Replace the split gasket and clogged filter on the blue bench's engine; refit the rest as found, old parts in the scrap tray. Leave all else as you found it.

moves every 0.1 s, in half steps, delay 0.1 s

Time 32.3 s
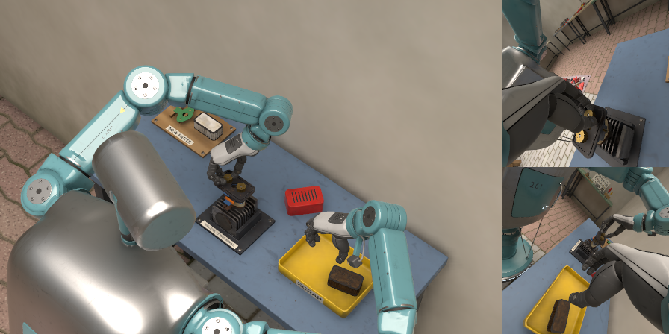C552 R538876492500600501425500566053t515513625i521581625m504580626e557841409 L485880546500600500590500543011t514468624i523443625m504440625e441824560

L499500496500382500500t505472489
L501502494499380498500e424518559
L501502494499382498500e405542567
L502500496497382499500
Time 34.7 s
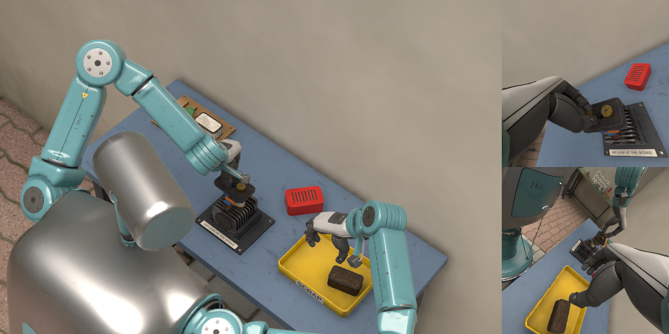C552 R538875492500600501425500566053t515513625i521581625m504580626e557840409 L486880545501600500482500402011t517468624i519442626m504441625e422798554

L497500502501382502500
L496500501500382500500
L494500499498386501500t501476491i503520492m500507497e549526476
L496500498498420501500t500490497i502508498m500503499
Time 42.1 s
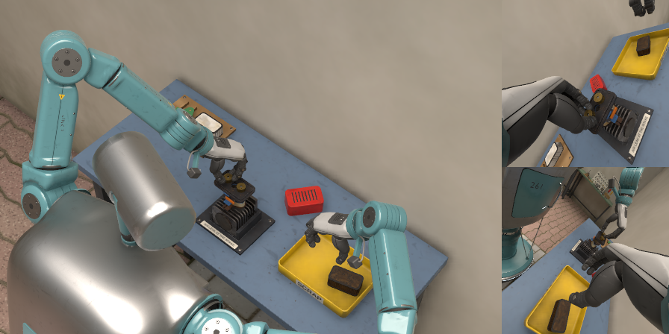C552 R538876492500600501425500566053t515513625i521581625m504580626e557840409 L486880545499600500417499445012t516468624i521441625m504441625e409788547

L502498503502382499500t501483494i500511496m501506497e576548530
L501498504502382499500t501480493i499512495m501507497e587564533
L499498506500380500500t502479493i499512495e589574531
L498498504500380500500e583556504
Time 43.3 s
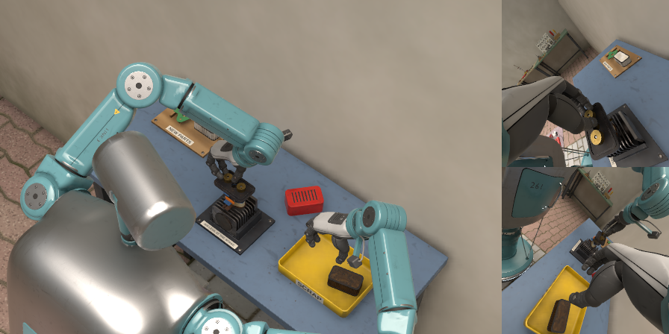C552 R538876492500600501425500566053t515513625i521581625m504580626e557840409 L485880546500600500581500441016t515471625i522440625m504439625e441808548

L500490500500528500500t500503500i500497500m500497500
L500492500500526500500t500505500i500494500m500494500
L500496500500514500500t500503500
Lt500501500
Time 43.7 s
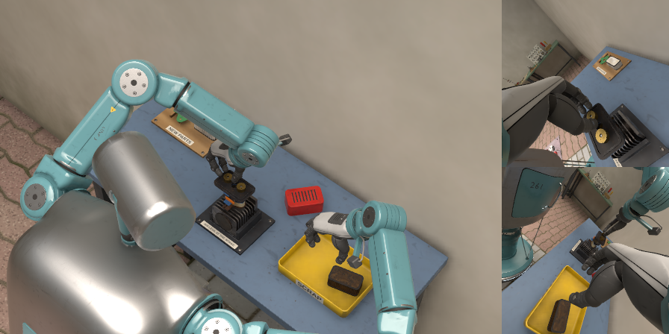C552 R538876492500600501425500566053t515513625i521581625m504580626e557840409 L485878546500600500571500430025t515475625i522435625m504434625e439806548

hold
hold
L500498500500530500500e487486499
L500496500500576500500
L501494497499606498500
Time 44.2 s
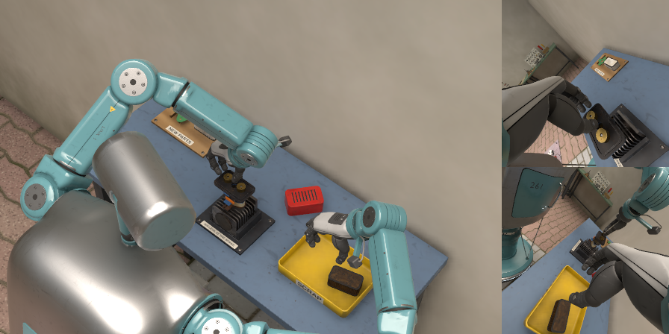C552 R538876492500600501425500566053t515513625i521581625m504580626e557840409 L485878546500600500559500419026t515474625i522433625m504432625e436804549

L501496497500616500500e434482538
L502498499500616500500
L501500497500616500500e414506556
L499502498500616500500
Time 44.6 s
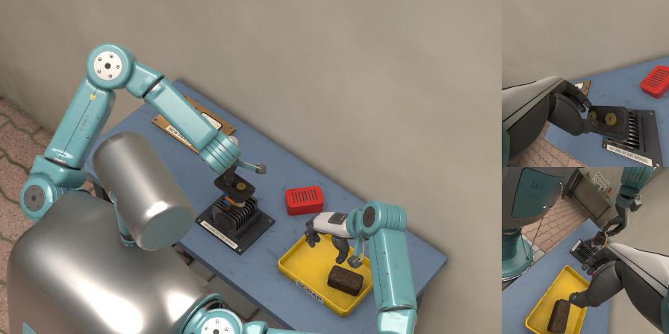C552 R538876492500600501425499566053t515513625i521581625m504580626e557840409 L486877545500600500479500402026t515474625i522433625m504432625e421802559

L499500498500616500500e401536565
L499500498498612501500
L498500497498606501500e414548548
L499500498500600500500
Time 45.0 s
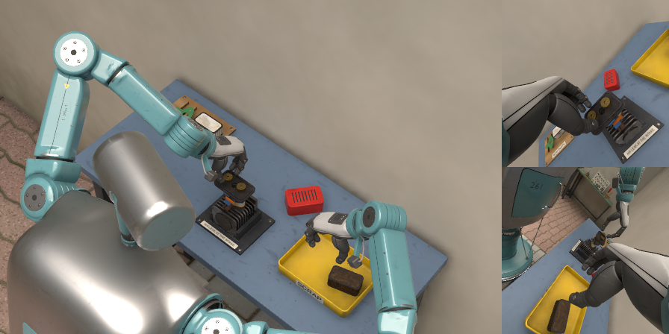C552 R538876492500600501425500566053t515513625i521581625m504580626e557840409 L485877545499600500413499450026t515474625i522433625m504432625e401811571

L498500501499594498500
L499500503499590498500
L501500502500588500500e494580533
Re502506503 L500500500501590502500e515604533
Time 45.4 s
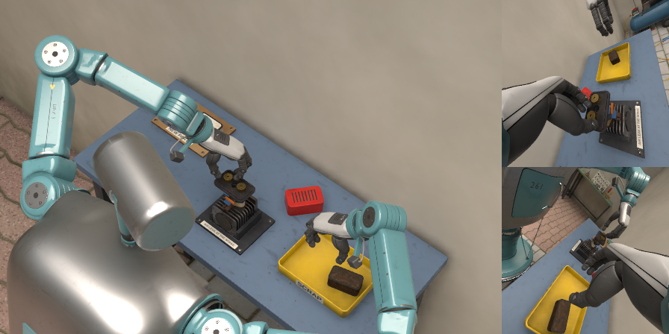C552 R538876492500600501425500566053t515513625i521581625m504580626e557840409 L485877545500600500401500516026t515474625i522433625m504432625e395824578

L497502502501596502500e540608526
L497502502500606500500
L498502501500614500500
L500500500500618500500
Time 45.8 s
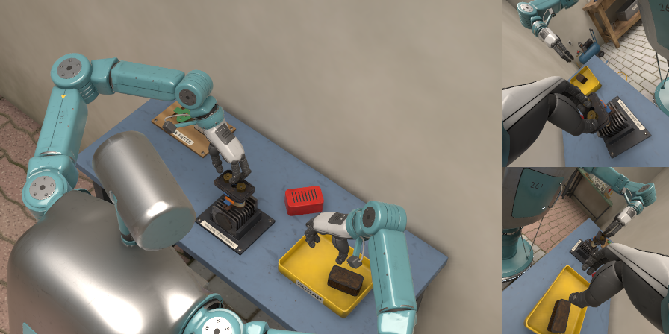C552 R538876492500600500425500566053t515513625i521581625m504580626e557841409 L484877545499600500437500577026t515474625i522433625m504432625e406842581

L500500500500618500500e600510476
L498502501502618499500e598490467
L498500501502618499500
L501500502503618501500e594472450
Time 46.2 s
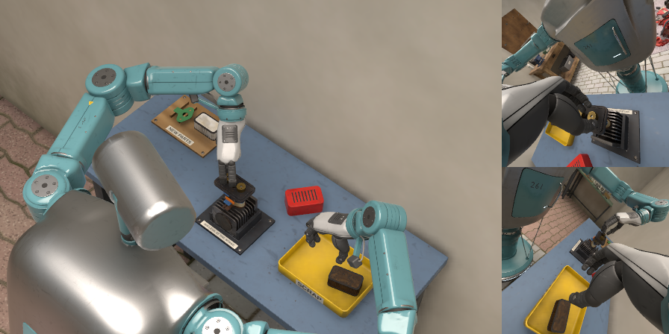C552 R538876492500600501425500566053t515513625i521581625m504580626e557841409 L484877545501600499517501598026t515474625i522433625m504432625e426843574

L502502503503618501500e578438444
L502502503504618499500e564410437
L502506503504618499500t500495500i500503500m500503500e551406432
L502510503504618499500t500493500i500504500m500505500e538426438
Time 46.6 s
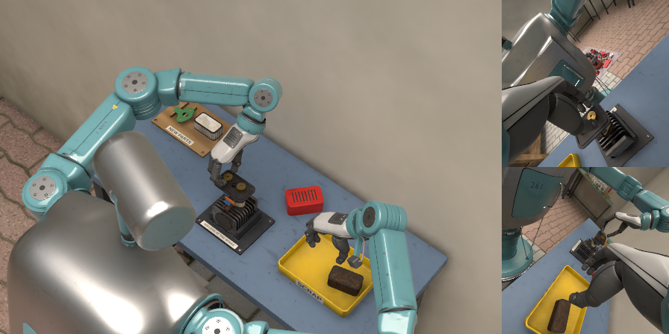C552 R538876492500600500425500566053t515513625i521581625m504580626e557841409 L485878545501600499586500551026t515474625i522433625m504432625e440828562

L501512502503606501500i500504500e519456460
L501510502500564500500t500494500i500504500m500505500e508482483
L500504500500518500500t500500499i500504500m500505500
L497502499500490500500t500500499i500504500m500505500
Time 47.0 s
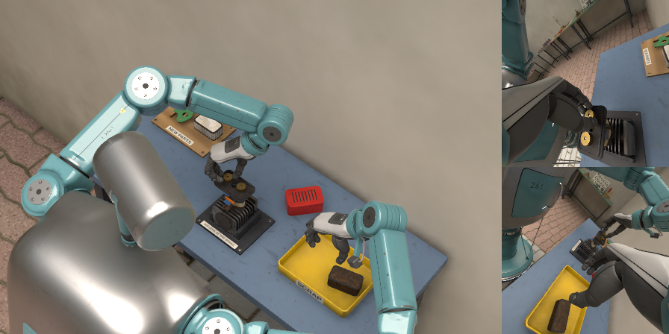C552 R538876492500600501425500566053t515513625i521581625m504580626e557842409 L485880546500600500600500493016t515470625i522438625m504438625e443822556

L497502499500470500500i500505500m501500500
L499502498499434498500i500505500m500499500e492508513
L499500498499400498500t500497500i499500500m500501500
Re500498500 L499500498500384500500t501490498i499504498m500505499e463504535
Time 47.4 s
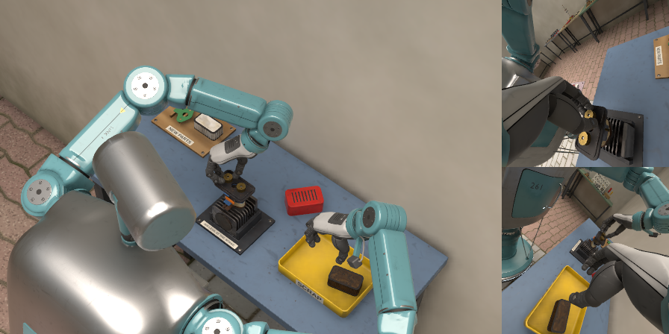C552 R538876492500600501425500566053t515513625i521581625m504580626e557841409 L484880546500600500596500527016t515471624i522442626m504439626e441823560

L499500498500382500500t502484495i499508496m500507497e445512547
R500500500 L501500497500382500500t502485496m500505498
L501500497500384500500t502485495i499510496m500506497e415536563
L501500497500382500500t501483494i499511496m501506497e405538560
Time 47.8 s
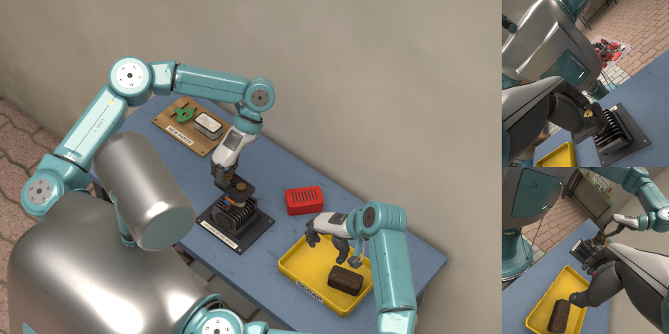C552 R538876492500600501425500566053t515513625i521581625m504580626e557841409 L484880545500600501542499591013t515469624i521442625m504441625e427827571

L502498499499382498500t501482494m501507497
L502498499499382498500t501481494i499512495
L502500499499382498500i499513495m500508497e404460507
L502500499500386500500
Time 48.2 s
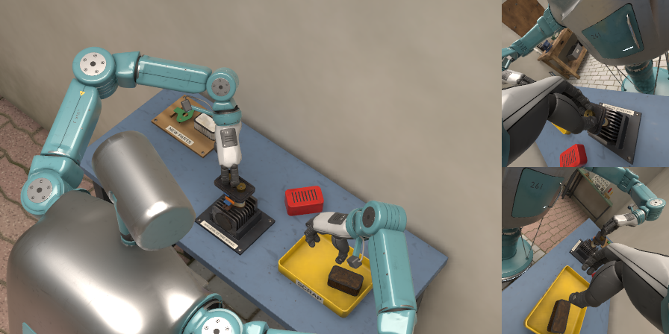C552 R538876492500600501425500566053t515513625i521581625m504580626e557841409 L484880545500600501458499591012t515469624i521442625m504441625e405825577

L503498501500392500500e439424474
L503498501499402498500
L503500501499410498500e492386431
L503500501500418500500
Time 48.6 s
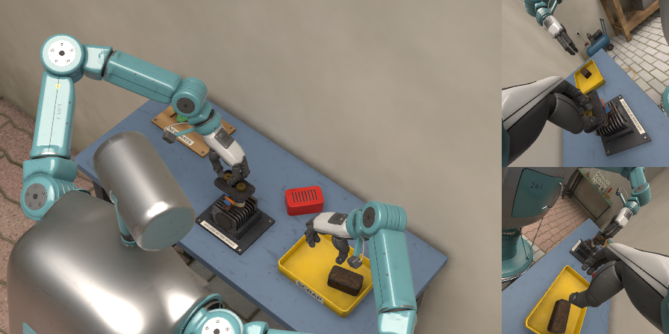C552 R538876492500600501425500566053t515513625i521581625m504580626e557841409 L485880544500600500407500537012t515469624i522443625m504441625e397807568

L503498501500432500500
L501498502500444500500e539414397
L499498503500450500500e530450427
L499500503500452500500e520474455
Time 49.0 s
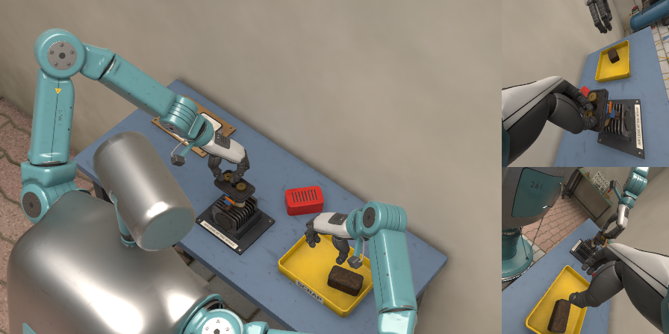C552 R538876492500600501425500566053t515513625i521581625m504580626e557841409 L485880544500600500400500495012t515469624i522443625m504441626e403790551

L499500503500446500500e515492483
L501500502500422500500e521510510
L502500503500398500500e541526528
L501500504499386498500e563540532
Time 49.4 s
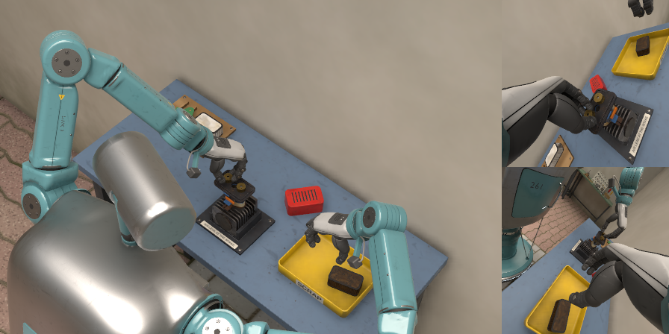C552 R538876492500600501425500566053t515513625i521581625m504580626e557841409 L485880545499600500411499454012t515468624i522442625m504440626e407787546

L501498504499382498500e578554534
L501498504500380500500e588568534
L498498504500380500500e589570522
L498498504501382502500
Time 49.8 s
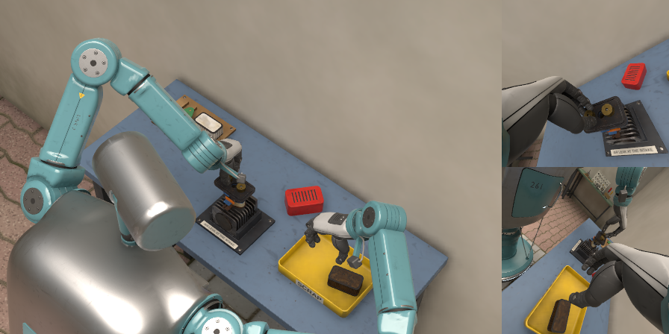C552 R538876492500600501425500566053t515513625i521581625m504580626e557841409 L486880545500600499487499401012t515469624i522443625m504441626e427802554

L495500503501384502500e569522466
L495500503501382502500
L496498501500390500500t501485495i499509496m501506497e545520474
L497498499500428500500t500495499i499503499m500502499
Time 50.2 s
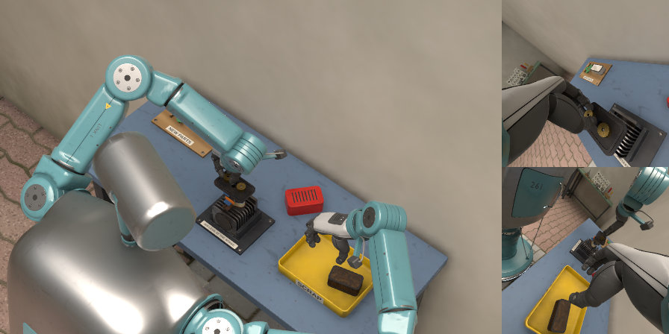C552 R538876492500600501425500566053t515513625i521581625m504580626e557841409 L485880546500600500567500425012t515469624i522443625m504441625e440807548

L497498499500470500500t500501500i500499500m500499500
L497496499500496500500t500501500i500499500m500499500
L499496498500506500500t500501500i500498500m500498500
L500492500500520500500t500501500i500498500m500497500
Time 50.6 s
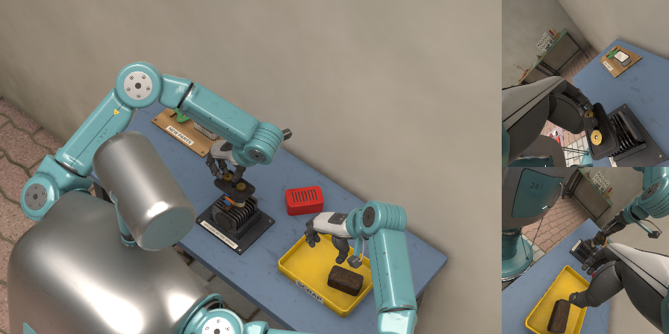C552 R538876492500600501425500566053t515513625i521581625m504580626e557841409 L485879546500600500581500442016t515471625i522441625m504440626e441807547

L500490500500530500500t500505500i500493500m500493500
L500492500502522499500i500493500
Lt500502500i499494500
L501500502500502500500t500499500
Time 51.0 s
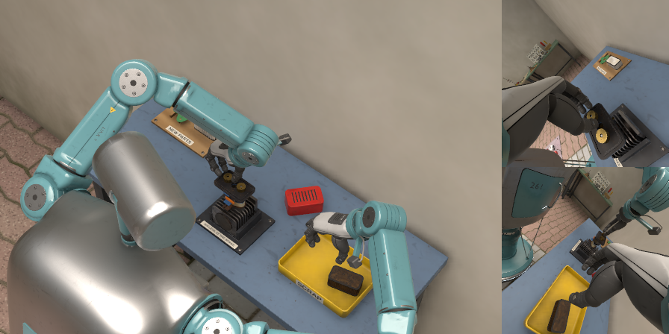C552 R538876492500600501425500566053t515513625i521581625m504580626e557841409 L485878546500600500572500430027t515475625i522434625m504433626e439805547

hold
L500500500
L500500500500508500500
L502498499500548500500
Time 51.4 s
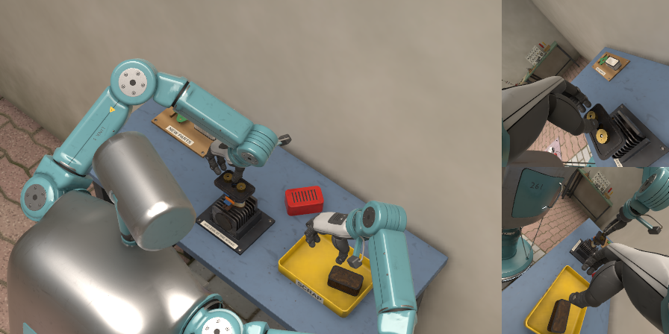C552 R538876492500600501425500566053t515513625i521581625m504580626e557841409 L485878546500600500571500429026t515474625i521433625m504433626e439805548

L502494499500590500500
L501494497500612500500e440476529
L501498497500616500500
L501500497500616500500
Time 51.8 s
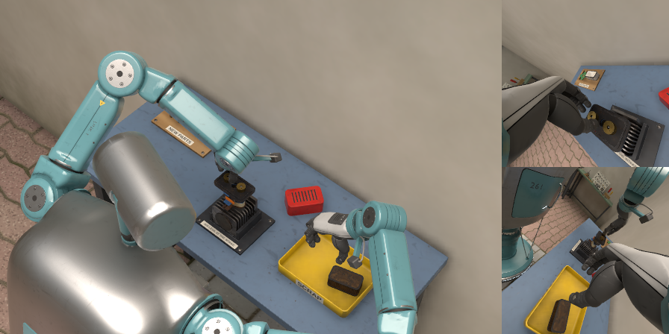C552 R538876492500600501425500566053t515513625i521581625m504580626e557841409 L485877546500600500524500403026t515474625i521433625m504433626e431802551

L501500497500616500500e411510561
L499500498500616500500
L498500497500616500500e400540563
L499500498498610501500
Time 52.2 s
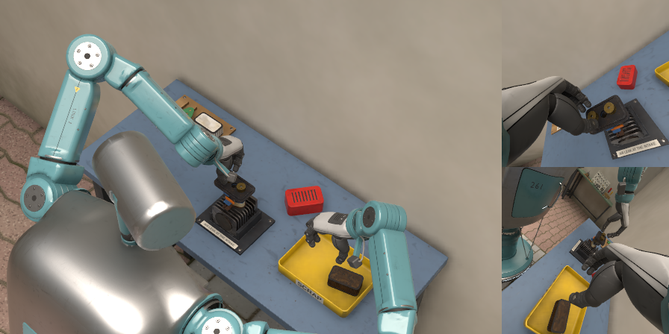C552 R538876492500600501425499566053t515513625i521581625m504580626e557841409 L485877545500600500434500425026t515474625i521433625m504433626e408807567

L500500500498604501500e424552544
L498500501499598498500
L498500501499592498500
L498500501500588500500e479562529
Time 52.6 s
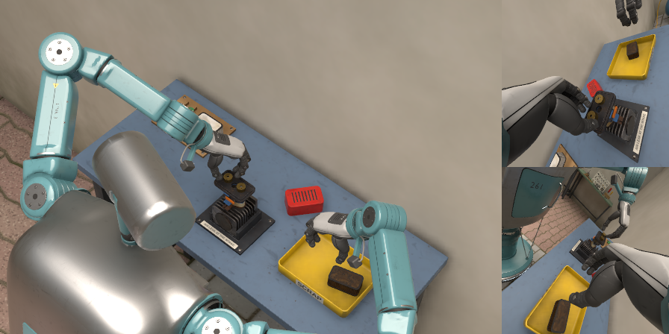C552 R538876492500600501425500566053t515513625i521581625m504580626e557841409 L485877544500600500402500482026t515474625i521433625m504433626e397815573

L501500502500590500500e502590535
L500500500500592500500e527610533
L497502502500598500500e543598521
L497502502500610500500
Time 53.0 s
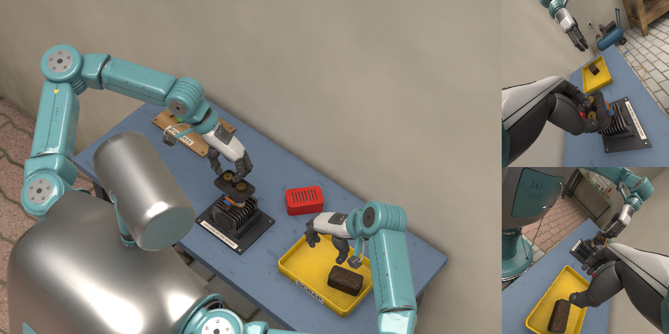C552 R538876492500600501425500566053t515513625i521581625m504580626e557841409 L485877544500600500411500546026t515474625i521433625m504433626e397833580

L498502501500616500500
L500500500502618499500
L500500500502618499500e602500472
L500500500503620501500
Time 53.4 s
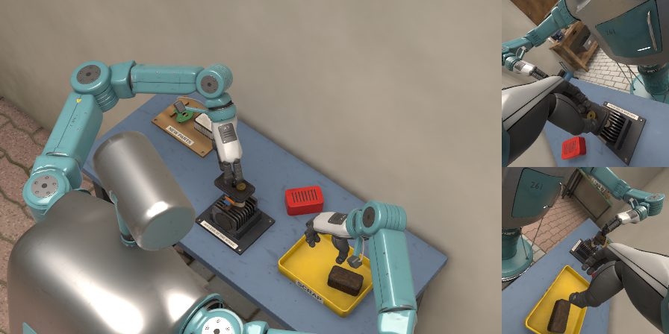C552 R538876492500600501425500566053t515513625i521581625m504580626e557841409 L484877545500600499472501596026t515474625i521432625m504433626e413844579

L499500503503618501500e598484455
L501502502503618501500e588456448
L502502503504618499500e572424442
L501502502504618499500e559404434
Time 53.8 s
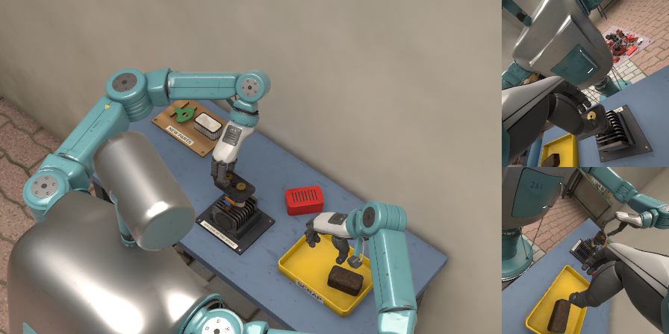C552 R538876492500600500425500566053t515513625i521581625m504580626e557841409 L484877545501600498564501577026t515474625i521432625m504433626e436835567

L502508503504618499500t500494500i500504501m500506500e547412434
L501512504503618501500e531436445
L499512503501590502500t500494500i500505500m500506500e518464466
L501506502500544500500t500500499i500508499m500506499e508488487
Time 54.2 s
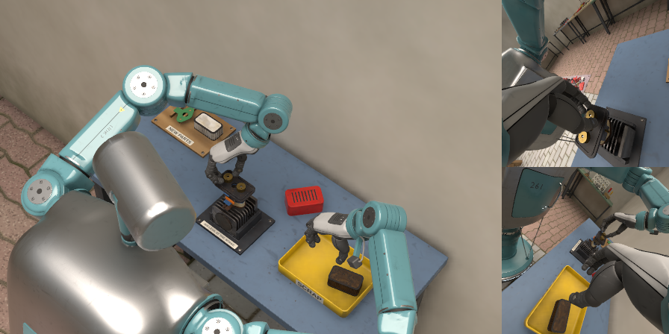C552 R538876492500600501425500566053t515513625i521581625m504580626e557841409 L485879546500600500600500504019t516471625i521436626m504437626e443822556

L500504500500504500500i500507499m500506499
L500502500500484500500i500506500m500506500
L499500498501456497500t500496499i500501499m500501499
Re500502500 L499502498501418497500t500487497i500505498m501502498e485508517
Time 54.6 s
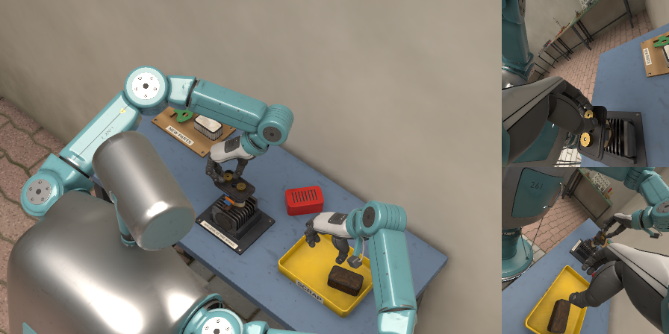C552 R538876492500600501425500566053t515513625i521581625m504580626e557841409 L484880546500600500600500502015t516472624i521442626m504442626e443822557

L499502498500392500500t502479494i499510496m501505497
L499500498500384500500t502478493i499511496m501506497
L499500498500384500500t502483494i499510496
L498500497500382500500t502485496i499509497e421522558
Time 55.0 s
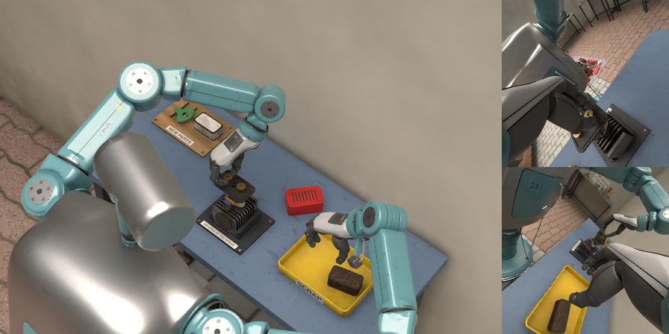C552 R538876492500600501425500566053t515513625i521581625m504580626e557841409 L484880546500600501577499563012t515469624i521442625m504441625e437824563

L501500497498382501500t502484495i499510496e408542564
L499500498499382498500t502485496i499508497m500506498
L502500499499382498500t502486496m500505498
L502498499500382500500t502484495i499509496m500506497e396474517
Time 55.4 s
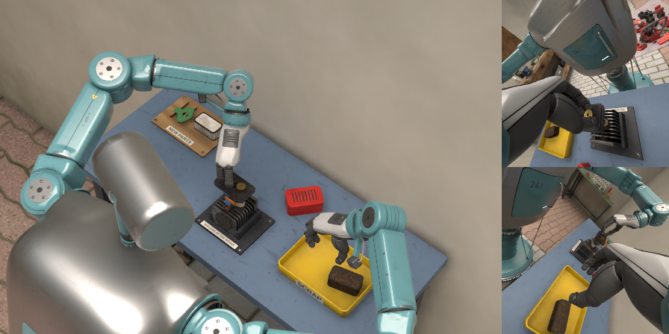C552 R538876492500600501425500566053t515513625i521581625m504580626e557841409 L484880545500600501491499600012t515469624i521442625m504441625e413829576

L502500499500384500500t502482494i499511496m500507497e409454501
L502500499500388500500t502481493i499513495m500508496
L503500501499396498500m501508497e446416467
L503500501499406498500
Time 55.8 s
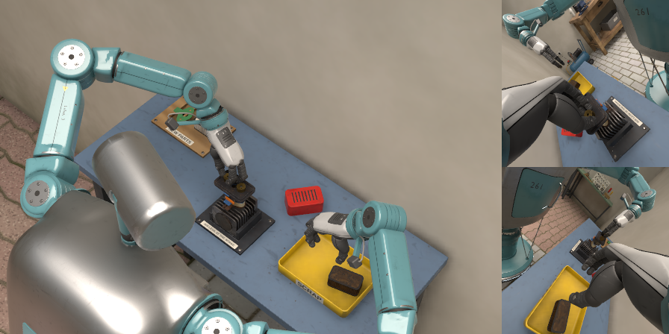C552 R538876492500600501425500566053t515513625i521581625m504580626e557841409 L485880544499600500420499561012t516468624i521442625m503441625e398816574

L503500501500412500500t502481494
L503500501500424500500e529372389
L501498502500440500500e540390384
L499498503500450500500t502483494i499511496m500507497e533432413
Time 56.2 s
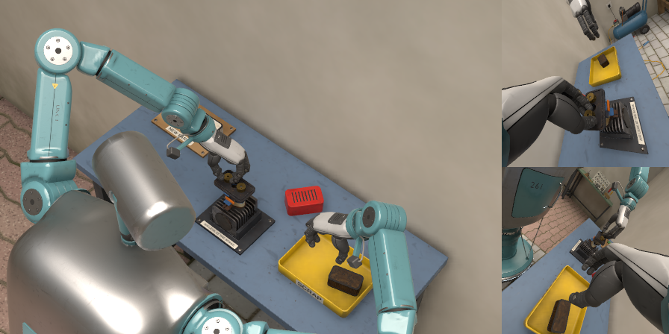C552 R538876492500600500425500566053t515513625i521581625m504580626e557841409 L485880544500600500400500506012t516468624i521442625m504441625e402791553

L499500503500454500500t502487496i500508497m500506497e524462443
L499500503499456498500t502486496i500509497e517480464
L501500502500450500500t501484495i499511496m501507497e514494488
L501500502500424500500t501482494i499513495m501508496e521512513
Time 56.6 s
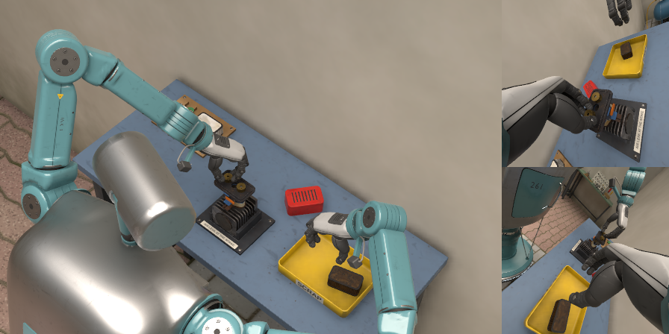C552 R538876492500600501425500566053t515513625i521581625m504580626e557841409 L485880545500600500403500478012t516468624i522441625m504441625e405786545

L502500503500398500500e541528528
L502500503500386500500e565540531
L502498503500382500500t501481494e582552532
L501498504500382500500e588568534
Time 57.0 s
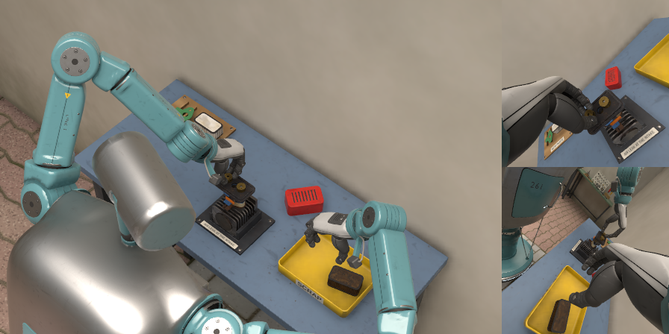C552 R538876492500600501425500566053t515513625i521581625m504580626e557841409 L486880545500600500446500416012t516468624i522442625m504441625e418794551

L498500504500382500500e588570523
L498500504500382500500
L497500502501382502500e570522465
L497498502501382502500
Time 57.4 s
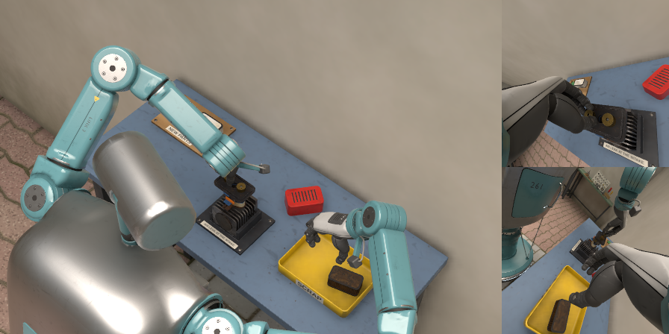C552 R538876492500600501425500566053t515513625i521581625m504580626e557841409 L486880546500600499529499404012t516469624i522442625m504441625e435804550

L497498502501390502500t502485495i498509497m500506498
L498498501502428499500t501495499i499503499m500502499e527514486
L498500501502470499500t500501500i500499500m500499500
L497498499500496500500t500501500i501499500m500499500
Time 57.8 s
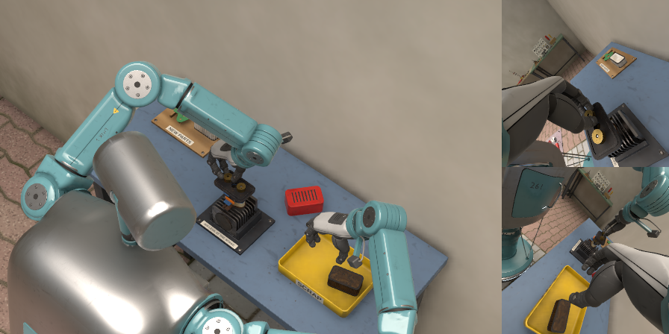C552 R538876492500600501425500566053t515513625i521581625m504580626e557841409 L485880546500600500581500441013t516469624i521441625m504440625e441807547

L500496500500506500500t500502500i501498500m500498500
L500492500500520500500t500502500i500498500m500497500
L500490500500530500500t500504500i500494500m500494500
L500492500500522500500i499494500
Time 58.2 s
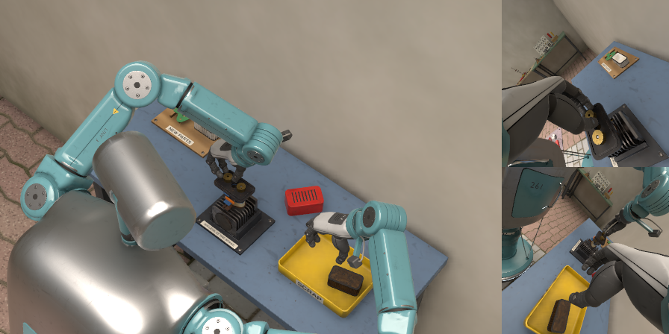C552 R538876492500600501425500566053t515513625i521581625m504580626e557841409 L485879546500600500578500437018t516472625i522440625m504438625e440806547

Lt499501500i499495500m500496500
hold
hold
L500498500500548500500i500499500
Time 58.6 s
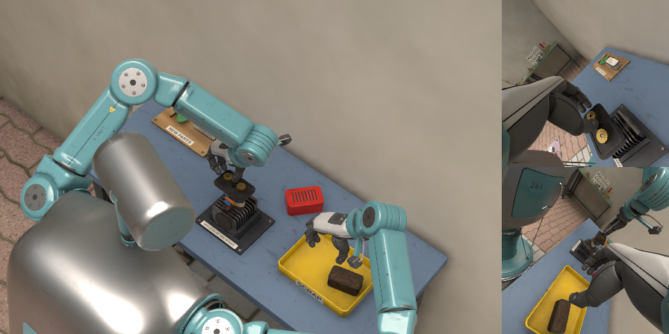C552 R538876492500600501425500566053t515513625i521581625m504580626e557841409 L485878546500600500571500430026t515474625i521434625m504433625e439805547

L502494499500596500500e455474516
L501494497500616500500
L501498497500616500500
L501500497500616500500e419498552
